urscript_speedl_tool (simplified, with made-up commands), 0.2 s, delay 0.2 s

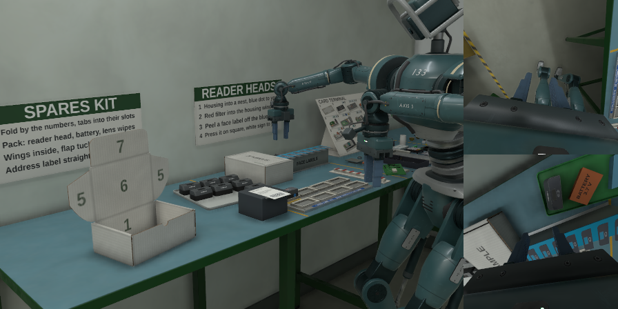R 205 407 2127, -1 100 0, 85 1 52, 46. L 365 364 1268, -1 100 0, -20 0 98, 36. Base. Camera 1346, 0 22 98, 100 2 0

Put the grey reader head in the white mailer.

right: speedl(in_tool([0.000, 0.000, 0.000, 0.00, 0.00, 0.00]), a=5)
right: rq_move(148)
left: speedl(in_tool([0.000, 0.000, 0.000, 0.00, 0.00, 0.00]), a=5)
left: rq_move(171)
set_base([-0.024, -0.031, 0.04])
